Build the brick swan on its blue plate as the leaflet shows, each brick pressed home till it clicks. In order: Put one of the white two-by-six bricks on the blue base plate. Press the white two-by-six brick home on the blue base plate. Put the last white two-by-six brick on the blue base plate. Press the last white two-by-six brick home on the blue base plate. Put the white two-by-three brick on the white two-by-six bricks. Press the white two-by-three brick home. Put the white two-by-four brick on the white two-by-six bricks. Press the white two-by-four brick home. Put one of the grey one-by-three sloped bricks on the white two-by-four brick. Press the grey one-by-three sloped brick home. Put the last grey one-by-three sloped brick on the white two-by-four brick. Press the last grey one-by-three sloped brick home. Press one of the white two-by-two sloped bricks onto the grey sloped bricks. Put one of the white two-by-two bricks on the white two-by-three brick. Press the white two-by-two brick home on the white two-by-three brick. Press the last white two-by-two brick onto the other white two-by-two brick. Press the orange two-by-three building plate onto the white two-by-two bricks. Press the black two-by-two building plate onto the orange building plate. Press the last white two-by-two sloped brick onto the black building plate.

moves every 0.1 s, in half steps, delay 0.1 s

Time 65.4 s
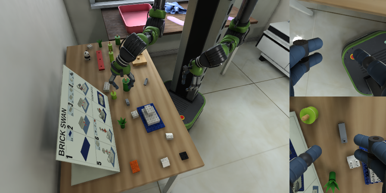C549 R473647396502600500598499519045t500469645i512530647m488531647e517611479 L561657407477596483464508593042t500530646i512471647m488471647e632616467

R389524606502522500500
R400536597502518500500
R419548579500514500500
R445554556500510502500
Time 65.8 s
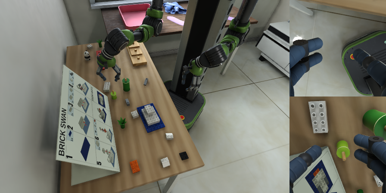C549 R454651413502600500600498507045t500469645i512530647m488531647e513613487 L561657407477596483464508593042t500530646i512471647m488471647e632616467

R472548531
R490534513
hold
R502506502500500500500
